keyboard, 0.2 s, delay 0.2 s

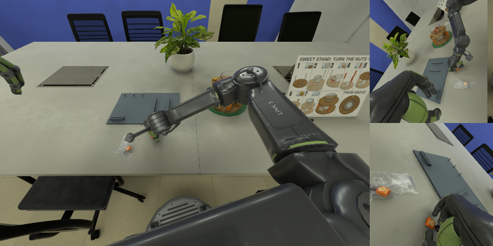R -150 501 331, 1 100 0, -56 1 83, 17, tips 17 24 106, 17 70 108, 6 44 74, -10 40 66, -21 39 59. L -408 167 228, 0 100 0, -72 0 -70, 29, tips 15 -25 125, 24 -68 125, 7 -69 125, -10 -40 66, -21 -39 59. Base. Head -16 50. Camera 506, 0 77 64, 100 0 0

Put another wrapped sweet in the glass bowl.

R> x4 thumb 0 6 0 index 0 -5 0
